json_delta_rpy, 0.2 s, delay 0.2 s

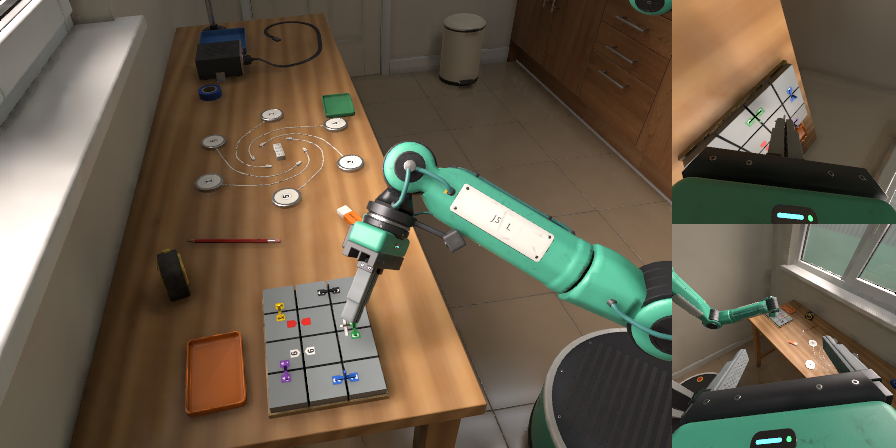R 575 -70 473, 2 90 -43, 95 12 30, 110. L 519 558 76, -2 70 -72, -5 72 70, 2. Camera 259 910 612, 47 -59 -65, -81 -59 -5

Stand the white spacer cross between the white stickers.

{"left": {"position": {"x": 10.1, "y": 9.5, "z": 0.5}, "rotation": {"roll": -0.8, "pitch": -11.2, "yaw": 21.0}, "grip": 0.00}}
